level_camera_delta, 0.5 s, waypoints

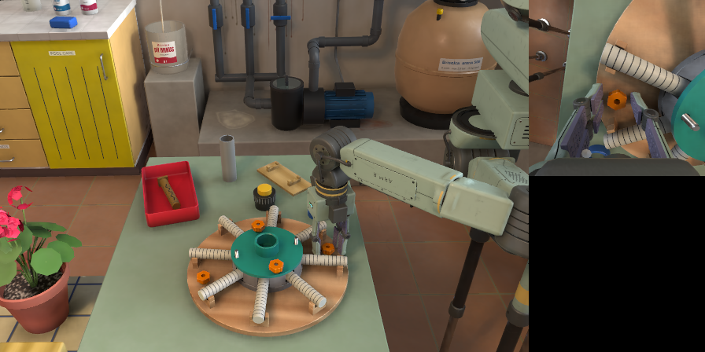R 120 737 813, 0 100 0, -96 0 -30, 40. Base. Camera 775, -1 56 83, 100 2 0

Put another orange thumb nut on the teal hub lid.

R500500500500500500483
